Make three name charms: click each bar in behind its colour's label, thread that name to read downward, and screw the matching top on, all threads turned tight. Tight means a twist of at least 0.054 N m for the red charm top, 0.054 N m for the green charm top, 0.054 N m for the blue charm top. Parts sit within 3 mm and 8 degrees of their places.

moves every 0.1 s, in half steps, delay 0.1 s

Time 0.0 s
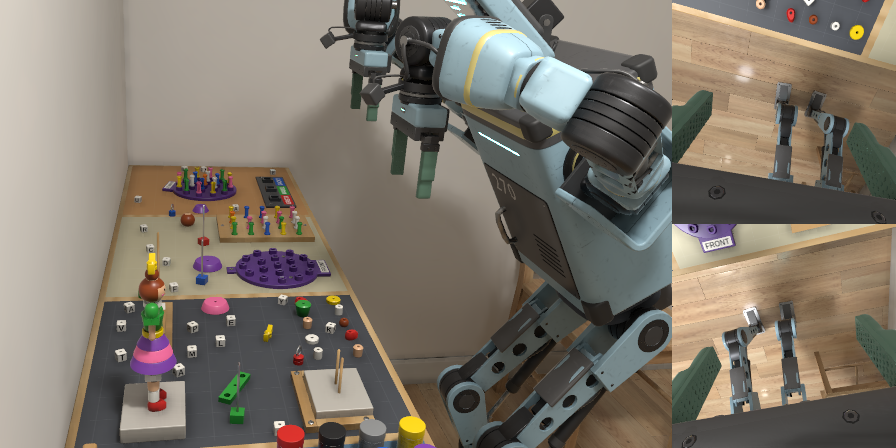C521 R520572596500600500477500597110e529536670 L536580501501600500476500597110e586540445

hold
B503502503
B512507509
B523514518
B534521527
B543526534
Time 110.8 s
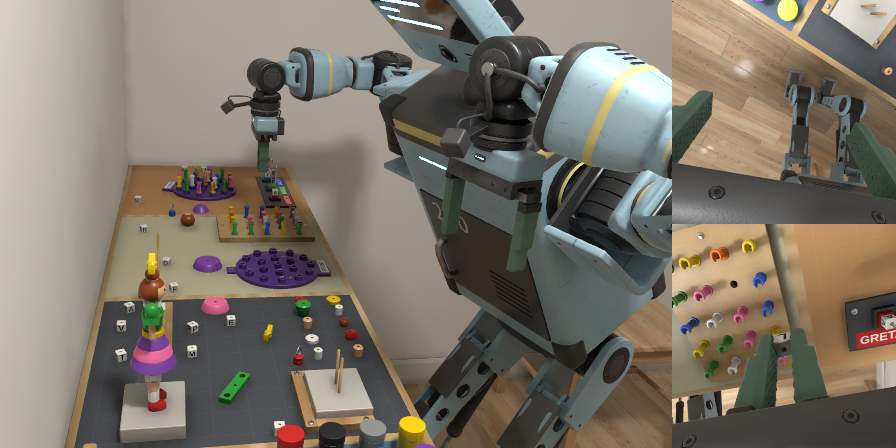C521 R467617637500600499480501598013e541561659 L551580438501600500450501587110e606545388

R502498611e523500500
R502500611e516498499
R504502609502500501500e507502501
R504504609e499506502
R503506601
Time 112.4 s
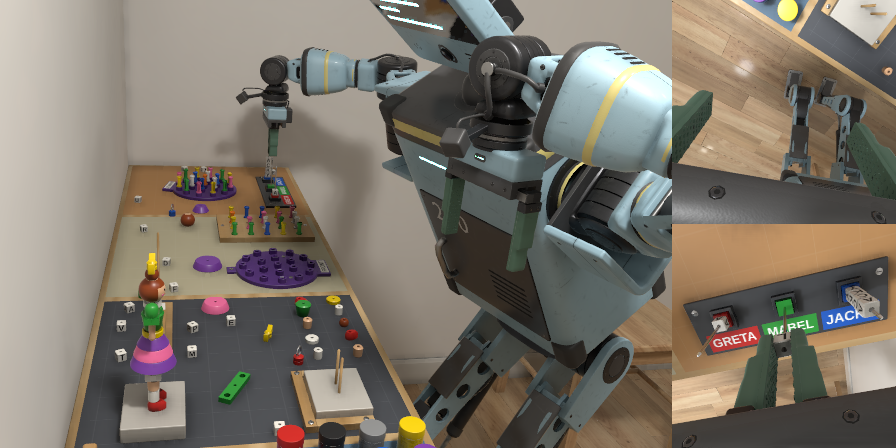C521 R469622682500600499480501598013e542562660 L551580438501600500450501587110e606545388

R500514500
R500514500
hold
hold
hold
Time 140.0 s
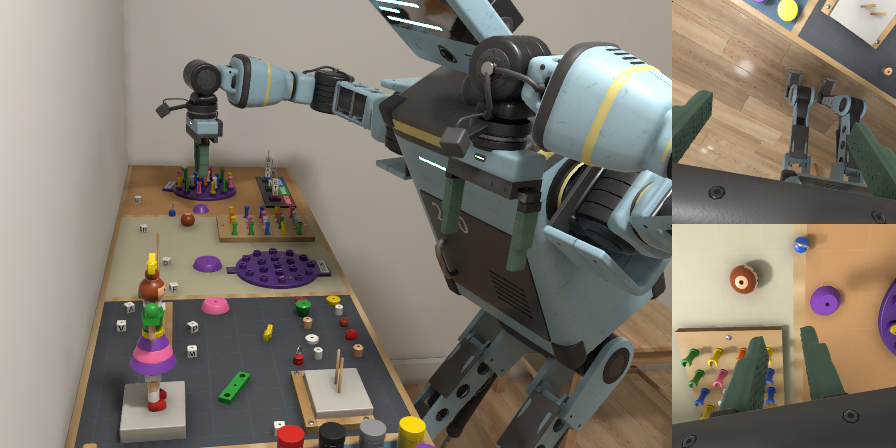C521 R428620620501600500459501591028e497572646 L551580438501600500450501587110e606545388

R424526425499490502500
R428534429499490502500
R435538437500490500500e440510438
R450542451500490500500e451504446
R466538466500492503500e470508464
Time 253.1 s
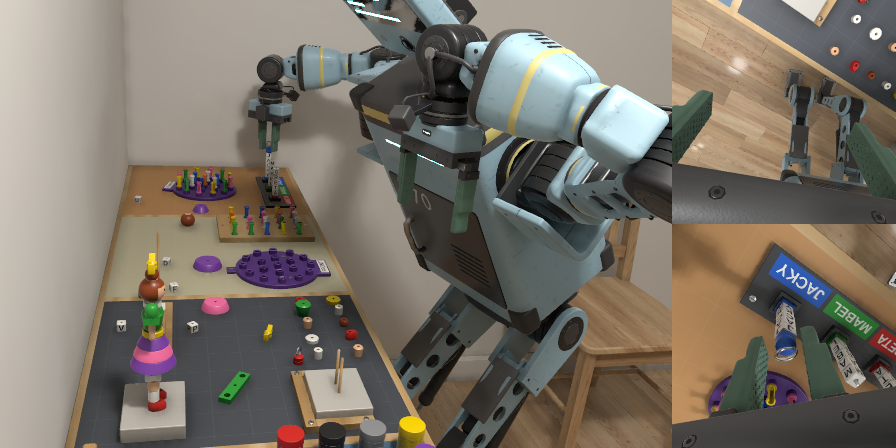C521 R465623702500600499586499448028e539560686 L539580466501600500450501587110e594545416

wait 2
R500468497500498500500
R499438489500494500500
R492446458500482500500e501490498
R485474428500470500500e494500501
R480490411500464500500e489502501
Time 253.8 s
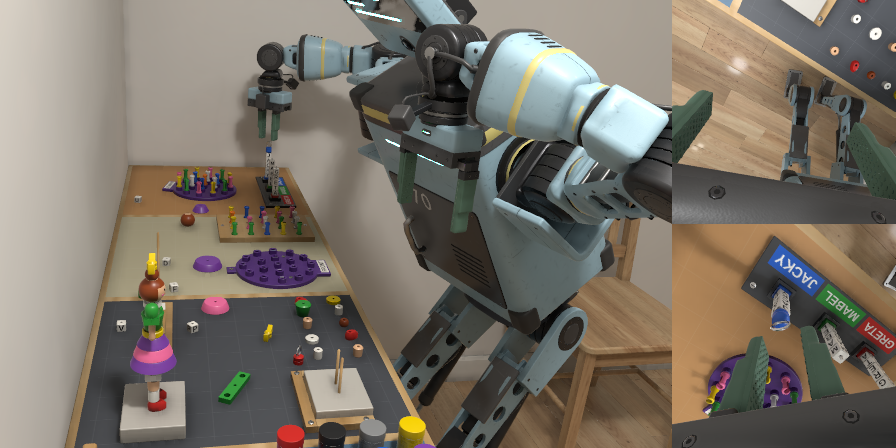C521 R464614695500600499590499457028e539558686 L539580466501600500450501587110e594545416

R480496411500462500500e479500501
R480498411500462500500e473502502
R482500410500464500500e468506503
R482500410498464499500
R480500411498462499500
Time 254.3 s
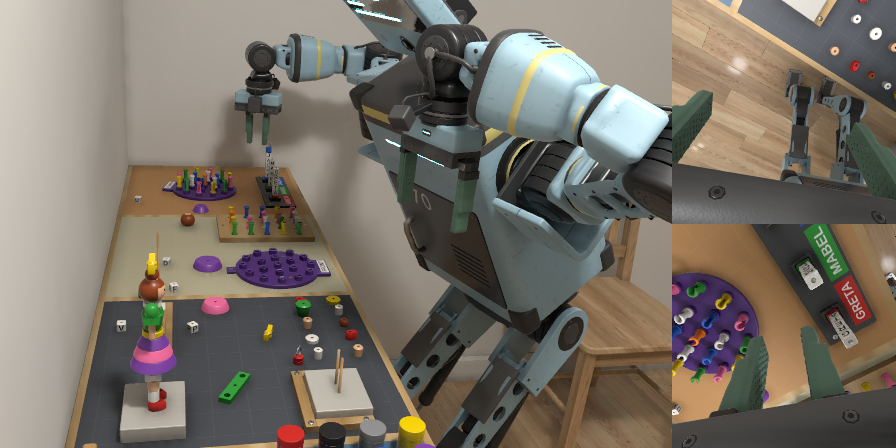C521 R458613671500600500600500491028e532559687 L539580466501600500450501587110e594545416

R480502411500462500500
R482504410500464500500
R480504411499464502500e438518495
R480504411497462500500
R480504411498462499500
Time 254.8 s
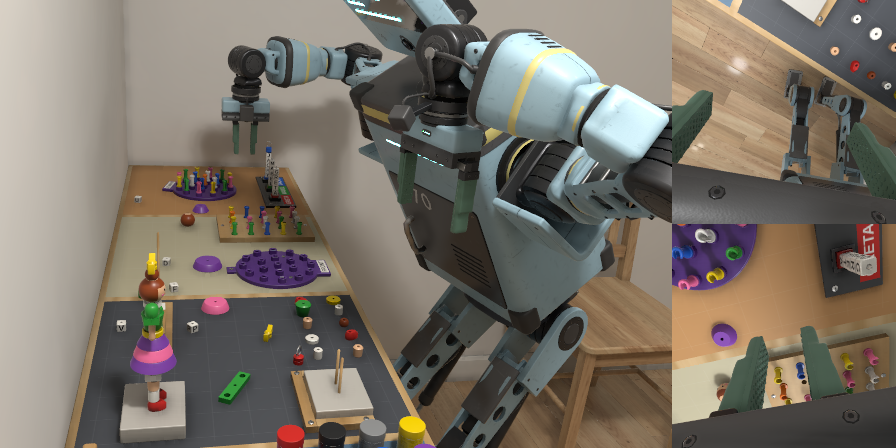C521 R453613646500600500597500526028e516562686 L539580466501600500450501587110e594545416

R480504411500464500500
R479504410500464500500
R482506410500464500500
R482506410500462500500
R482506412500462500500
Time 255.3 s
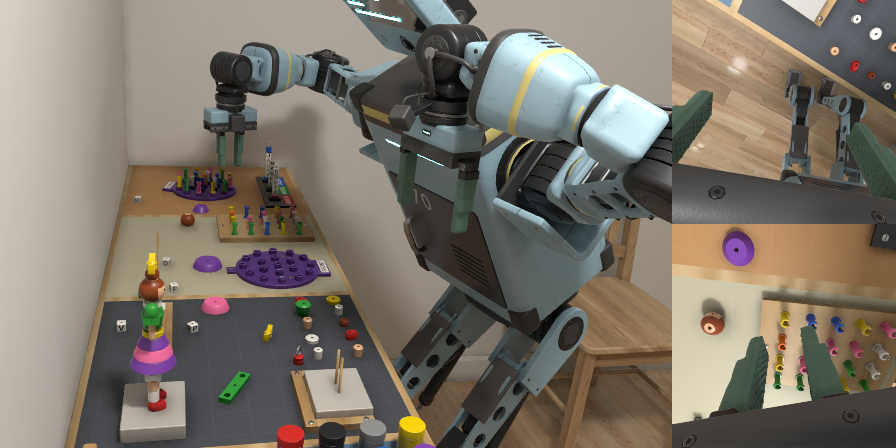C521 R448614624501600500584499555028e498566681 L539580466501600500450501587110e594545416

R480506411498464499500
R480508411498464499500
R480508411499464502500
R480508411499462502500
R480508411500462500500e431522429
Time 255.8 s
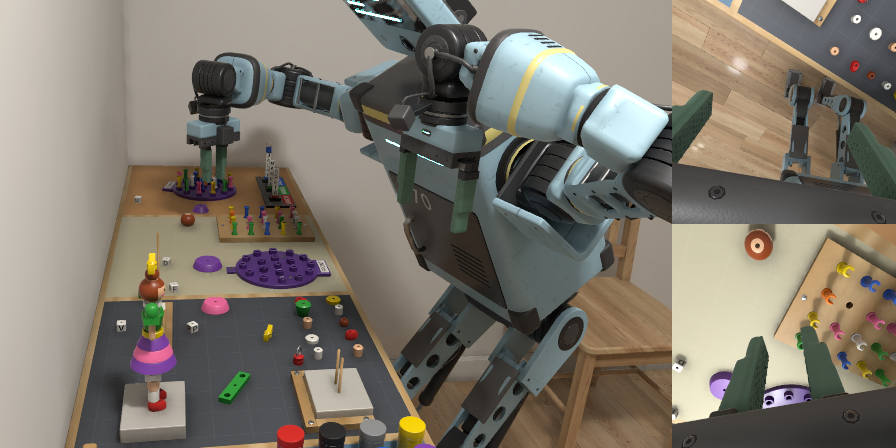C521 R441616598501600500557499582028e472577663 L539580466501600500450501587110e594545416

R480510411500464500500
R480510411499464502500
R482510412499462502500
R482510412500462500500
R480512411500464500500
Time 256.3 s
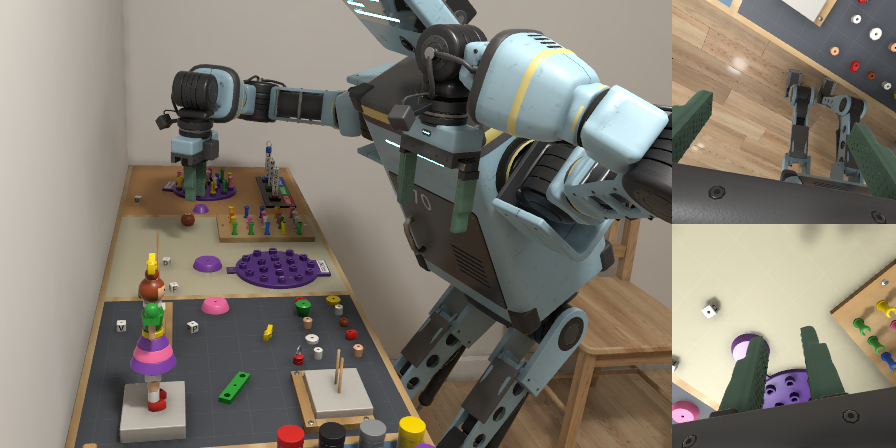C521 R436619574500600501524499597028e457582642 L539580466501600500450501587110e594545416

R480514411500464500500
R480514411499464502500
R482514412499464502500
R482516412499462502500
R482518412500462500500e487500419
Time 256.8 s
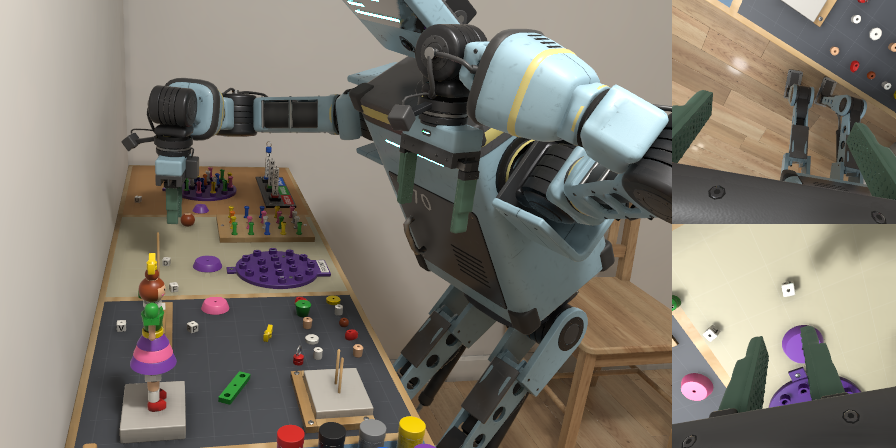C521 R431622552500600501493499600028e450585623 L539580466501600500450501587110e594545416

R482518412500464500500e491496417
R481522414499464502500
R483528418499464502500
R484530429499468502500
R488528447500476500500
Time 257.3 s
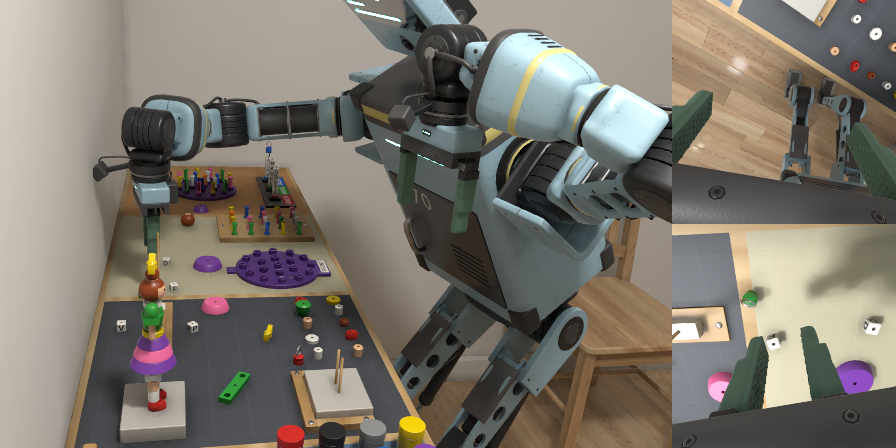C521 R425629526500600501456499590028e449586596 L539580466501600500450501587110e594545416

R494518472500486500500
hold
hold
R499500502
hold
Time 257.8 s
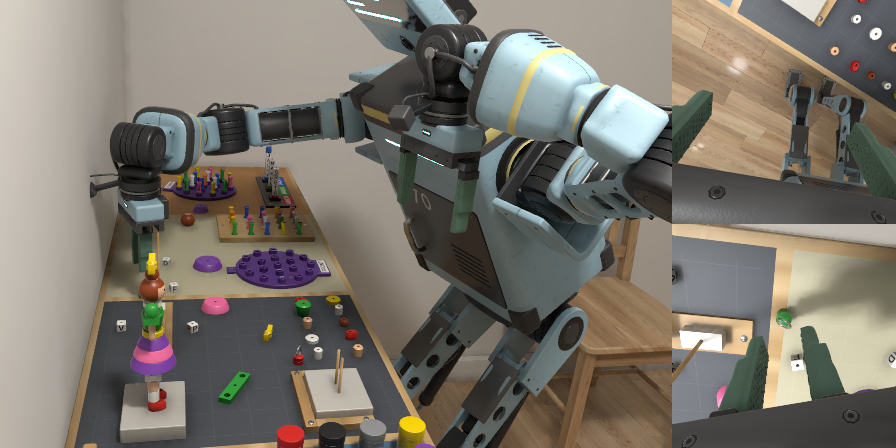C521 R424632521500600501448499586028e449586592 L539580466501600500450501587110e594545416

R500504500
R502522501
R502542501
R500552500
R500552500
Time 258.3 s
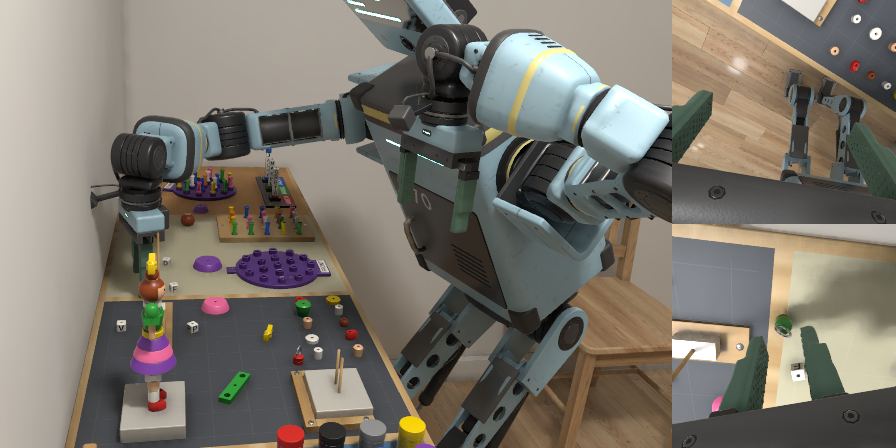C521 R424639521500600501448499586028e450590593 L539580466501600500450501587110e594545416

R500542500
R500528500
R500514500
hold
hold
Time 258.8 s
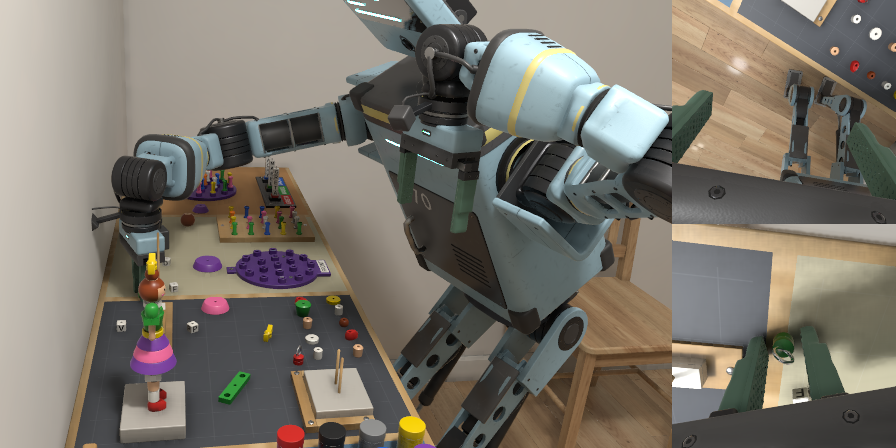C521 R424646521500600501448499586028e451593593 L539580466501600500450501587110e594545416

R500498500498500499482
hold
R500500500
hold
hold
R500500500500500500495
R500500500500500500504
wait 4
R502466507500496500500e493476509
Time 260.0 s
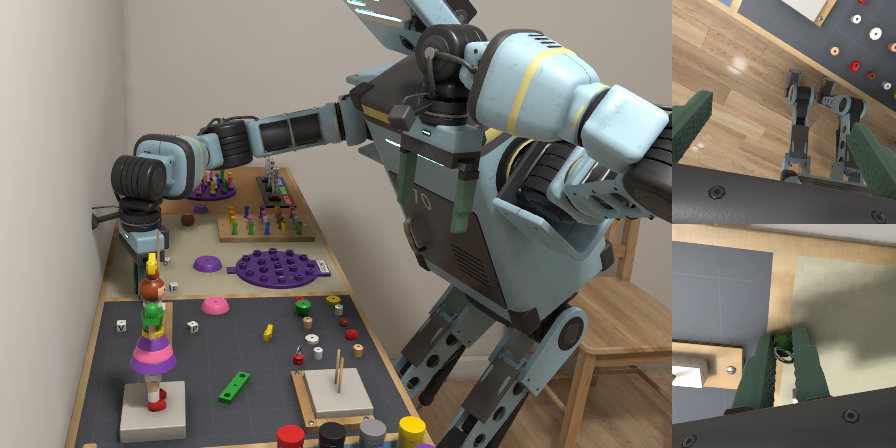C521 R424646521500600500448500586015e451593593 L539580466501600500450501587110e594545416

R505434516500492500500e490466523
R510426546499486502500e488466549
R521440574500480500500e491478577
R524452592501478498500e497484592
R525462598501478498500e505488598
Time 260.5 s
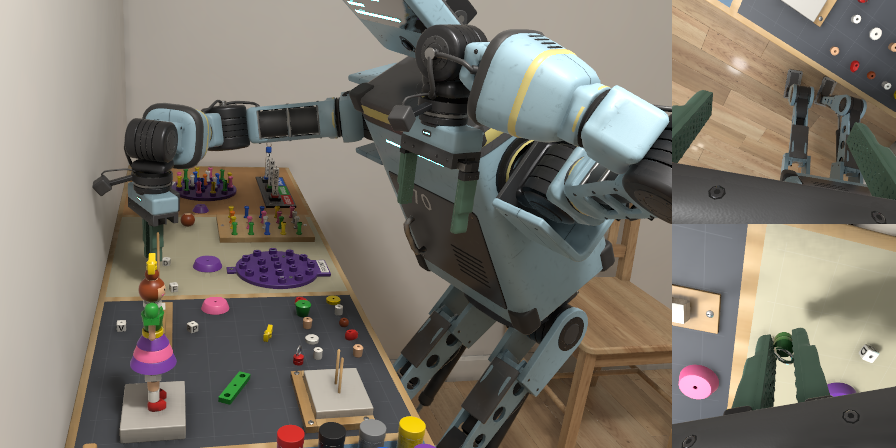C521 R428630536500600500437500577015e448586609 L539580466501600500450501587110e594545416

R525470601500478500500e511486600
R529476603501478498500
R529480603501478498500
R529482603501478498500
R527484605501478498500
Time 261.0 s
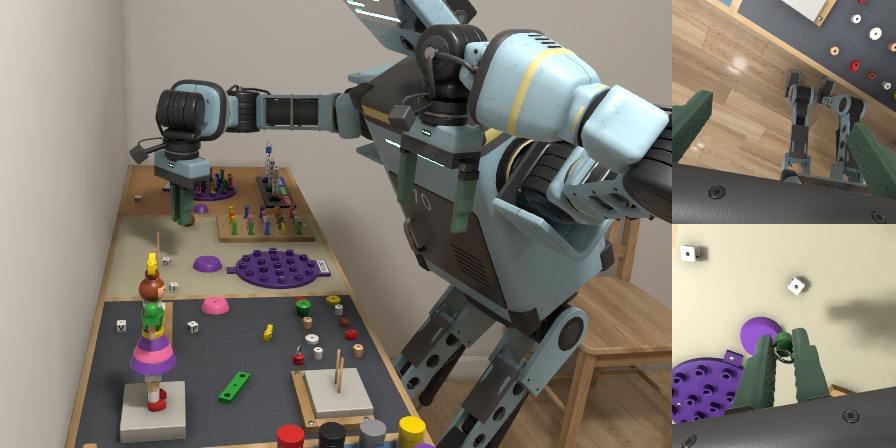C521 R435624560500600500424500564015e452583631 L539580466501600500450501587110e594545416

R526486604500478500500
R529488603500478500500
R529488603501478498500
R527488605501478498500
R527490605500478500500
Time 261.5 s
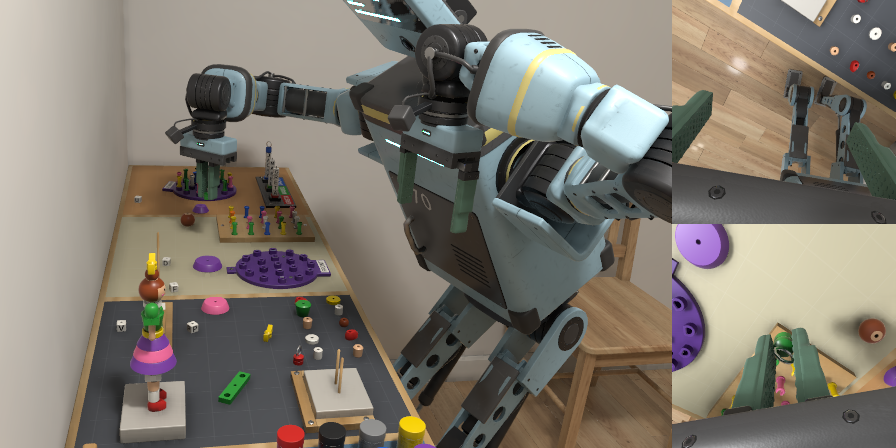C521 R444619592500600500411500545015e471577662 L539580466501600500450500587110e594545416

R529492603500478500500
R529492603501478498500
R527492602501478498500
R526494604500478500500e605466551
R526494604500478500500e606472542
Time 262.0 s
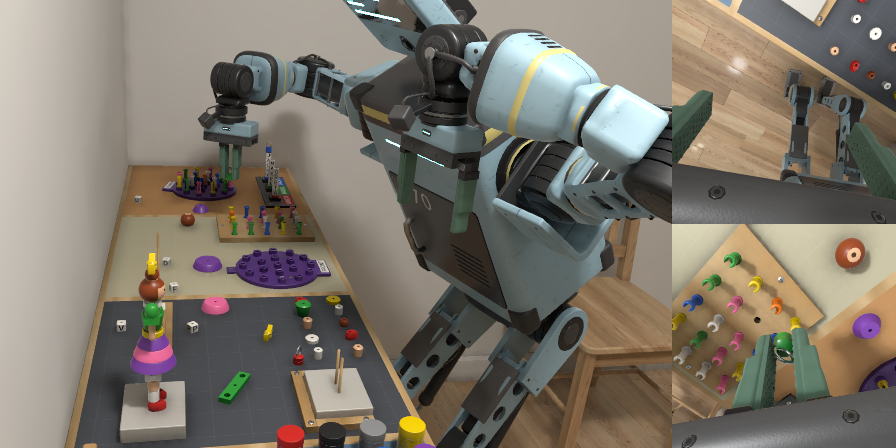C521 R452618620501600500403501526015e498567681 L539580466501600500450501587110e594545416

R529494603500478500500e605480534
R529496603502478501500
R527498605502478501500
R527498605501476498500
R527498605501476498500
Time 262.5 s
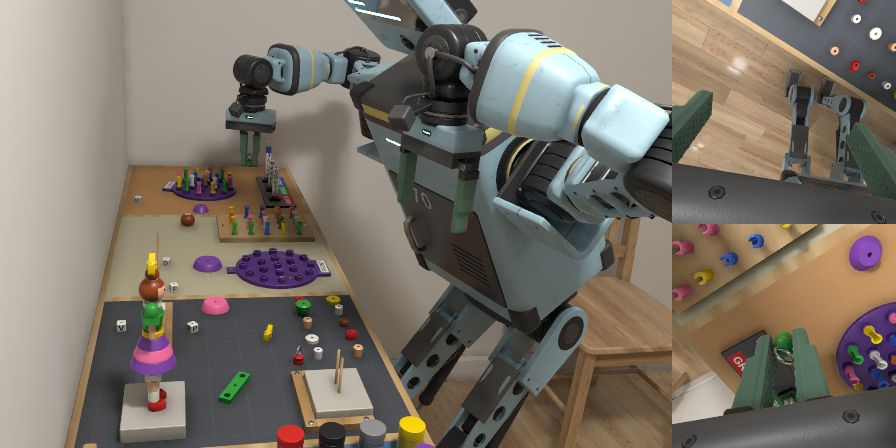C521 R460617648501600499400501505015e526561687 L539580466501600500450501587110e594545416

R526498604500478500500e576500501
R527500605502478501500e568506497
R528502601502478501500e555504495
R525504595500480500500e545500494
R519512573500484500500e531504496
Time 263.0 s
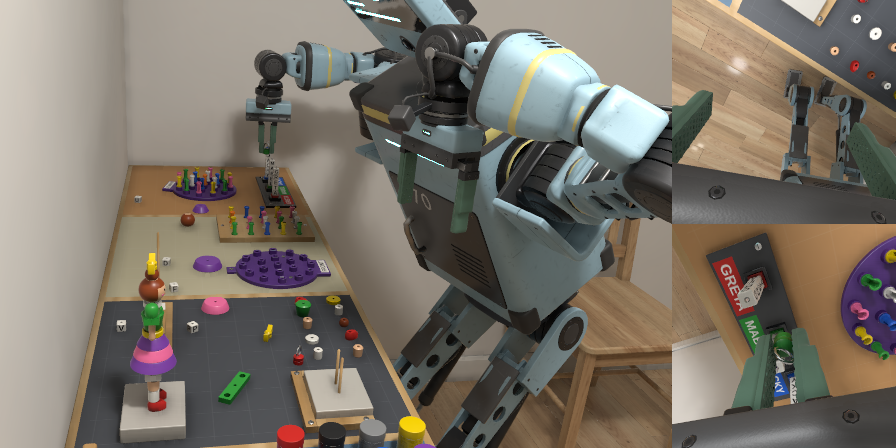C521 R467617676500600499401500485015e543561686 L539580466501600500450501587110e594545416

R513518548503488500500e517506498
R506512525
hold
R500500500500500500500
hold
hold
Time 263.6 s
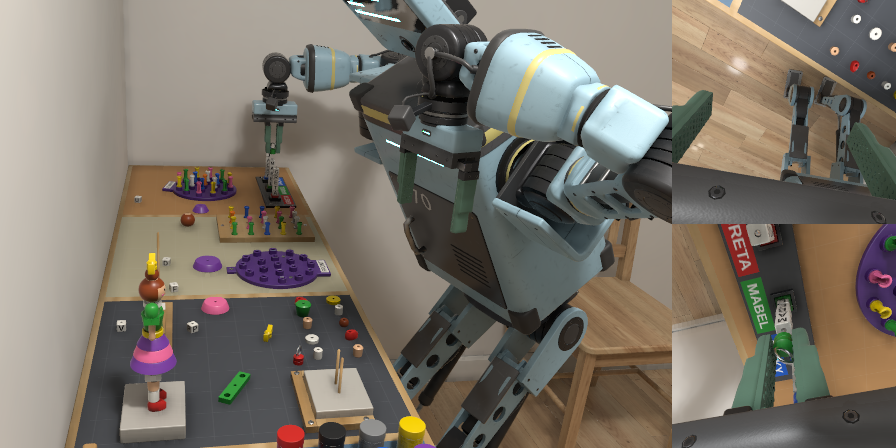C521 R469620682500600500402500480015e546562686 L539580466501600500450501587110e594545416

R500506500
R500514500
R498514499
R498512499
R500510500
R500508500
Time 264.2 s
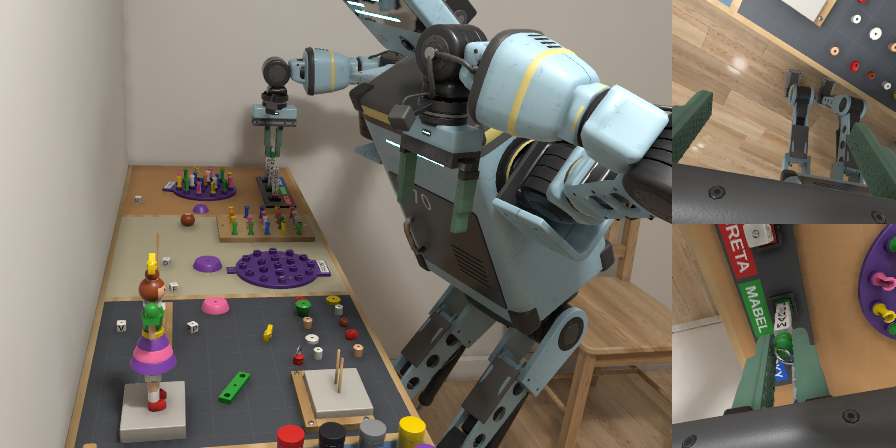C521 R469623682501600499402500480015e545563686 L539580466501600500450501587110e594545416

hold
hold
R500504500500546500500
R500504500500592500500e500496500
R500504500500608500500
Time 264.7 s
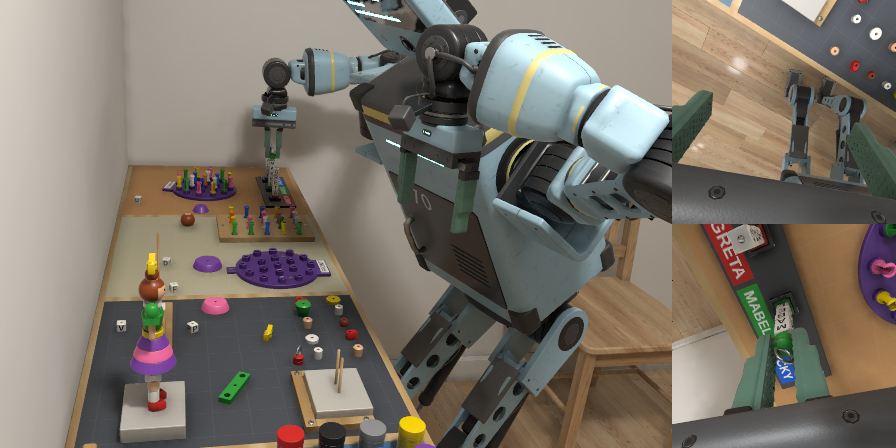C521 R469623682500600500401500513015e545562686 L539580466501600500450501587110e594545416

R500504500500610500500
R500504500500610500500e498492499
R500504500500610500500
R500504500500612500500e498494499
R500504500500612500500
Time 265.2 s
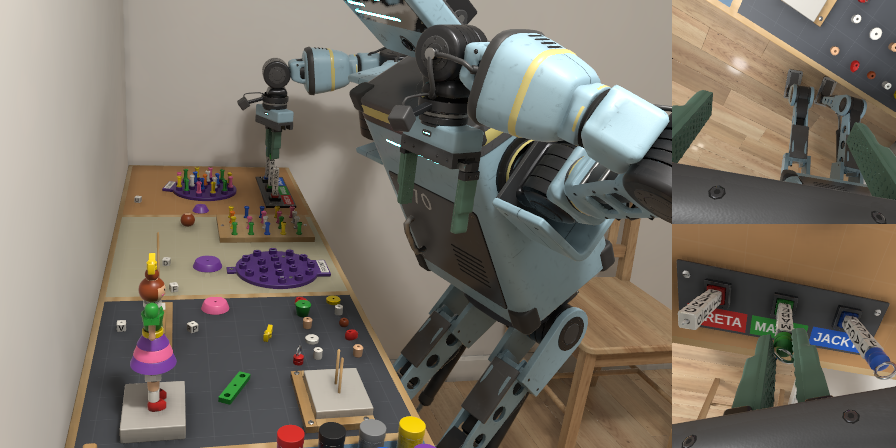C521 R469623682500600500450501586015e545560685 L539580466501600500450501587110e594545416

R500504500500612500500
R500504500500610500500e498490499
R500504500500610500500
R500504500500612500500
R500504500500612500500e497488498
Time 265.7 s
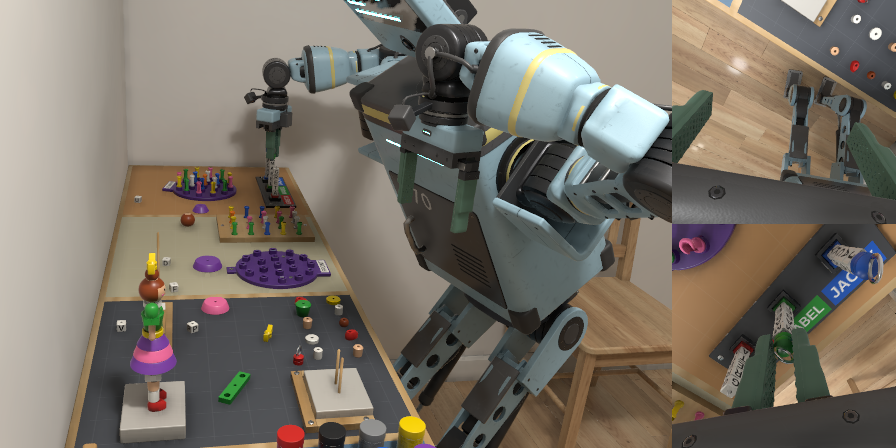C521 R469623682500600499548500588015e545556685 L539580466501600500450501587110e594545416

R500504500500610500500
R500504500500610500500
R500504500500612500500e497486498
R500506500500612500500
R500506500498610499500
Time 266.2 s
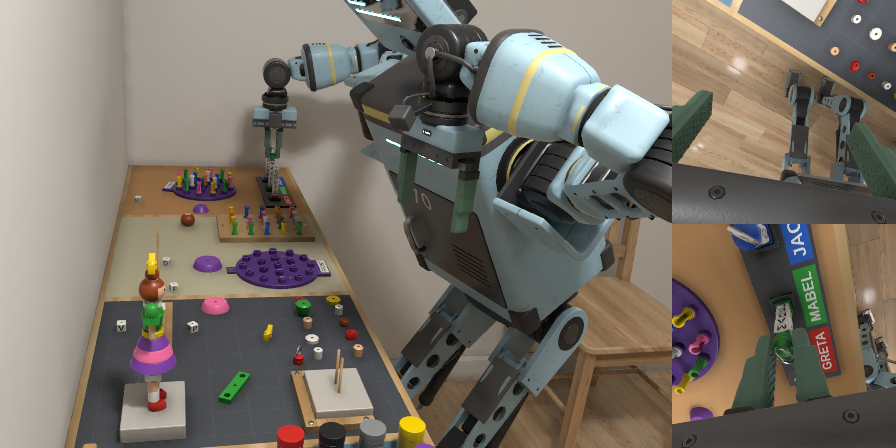C521 R469623682500600499600500504015e544552684 L539580466501600500450501587110e594545416

R501506498498610499500e495486496
R501506498500612500500
R501506498501610498500e494484495
R501506498500602497500
R500506500498566499500
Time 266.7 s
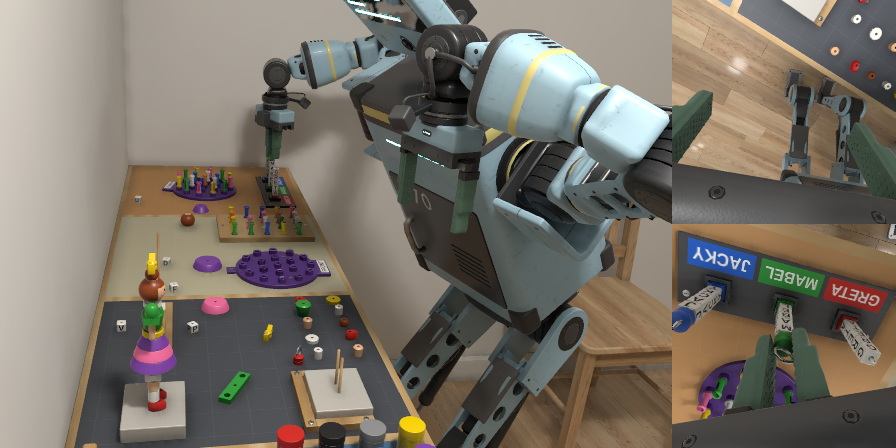C521 R469623682500600500548500412015e543546683 L539580466501600500450501587110e594545416

hold
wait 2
R501502498
R501498498
hold
hold
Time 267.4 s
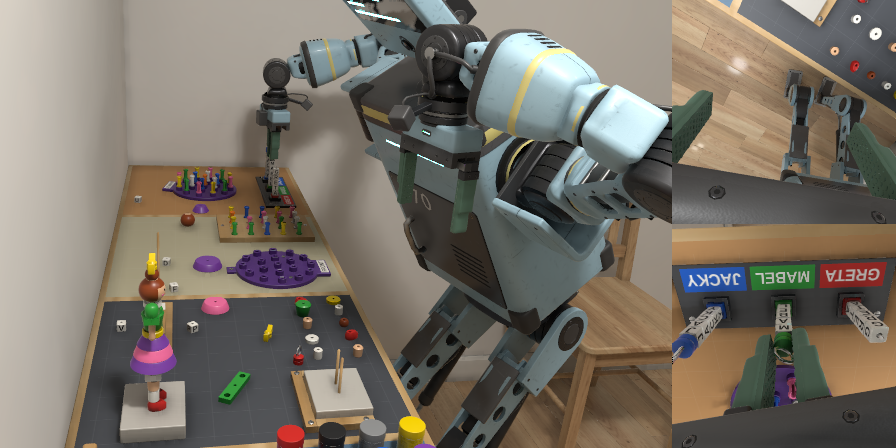C521 R469623682500600499539499408015e543545682 L539580466501600500450501587110e594545416

hold
R500496500500502500513
hold
R501498498
hold
R500502500500476500500
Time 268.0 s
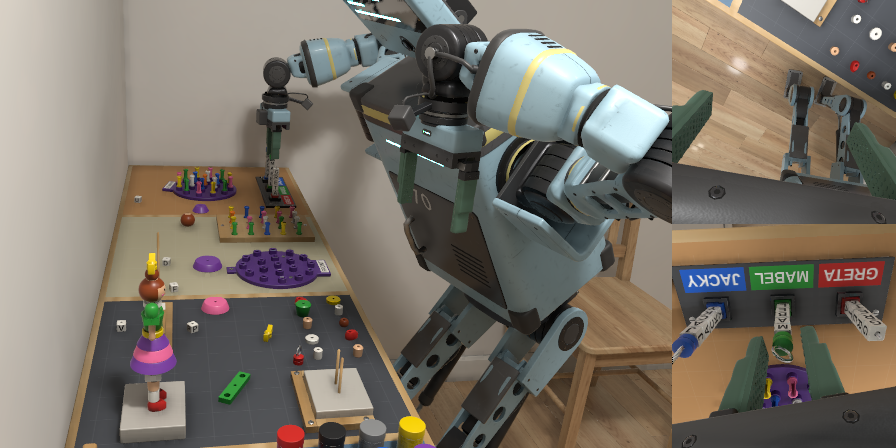C521 R469622682500600499538499408028e543545682 L539580466501600500450501587110e594545416

R499500502500432500500e504518505
R500500500500402500500
R500500500500392500500
R500500500500390500500e502522507
R497500500500392500500
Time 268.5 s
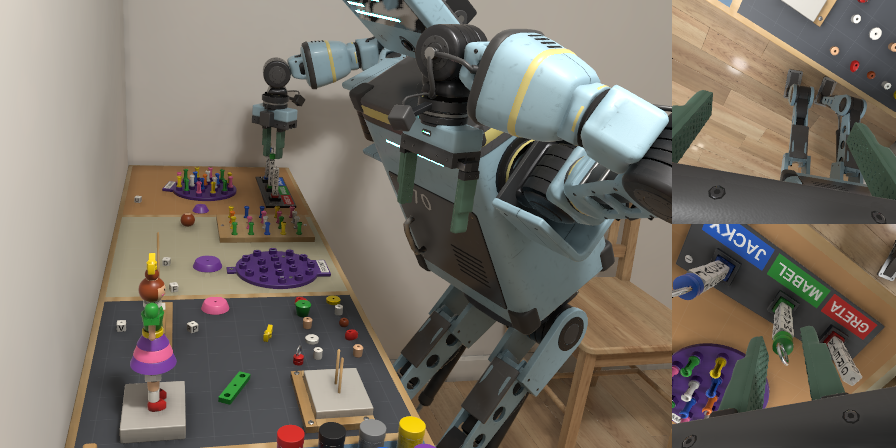C521 R469622682500600499591500458028e544549683 L539580466501600500450501587110e594545416

R497500500500392500500e504520505
R500500500500390500500
R500500500500392500500e505518504
R500500500500392500500
R500500500500392500500e500516503
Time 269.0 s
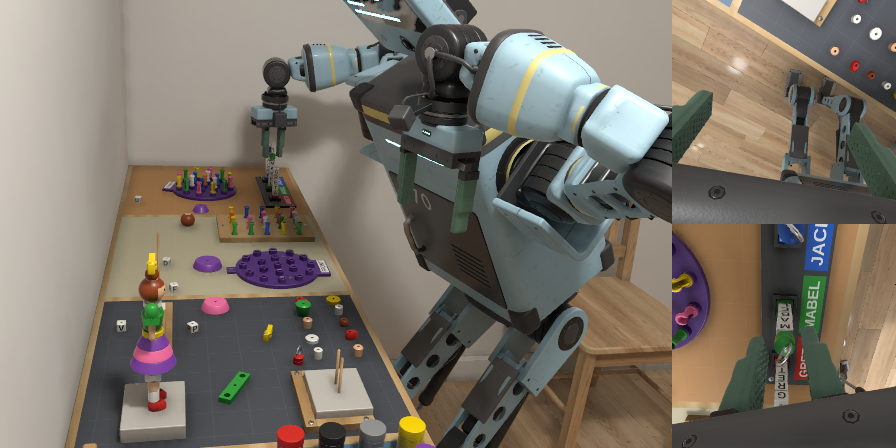C521 R469622682500600499578500563028e545555685 L539580466501600500450501587110e594545416

R500500500500392500500
R500500500500390500500e500516503
R500500500500390500500
R500500500500390500500e500514503
R502500501500392500500
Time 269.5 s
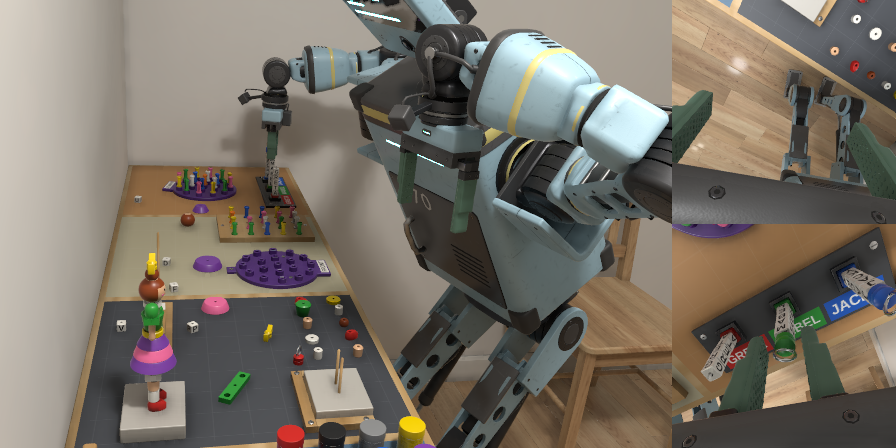C521 R469623682500600499487501599028e545559685 L539580466501600500450501587110e594545416

R500500500500392500500e499512502
R500500500500392500500
R500500500500390500500e499512502
R500500500500392500500
R500500500500390500500e499512502
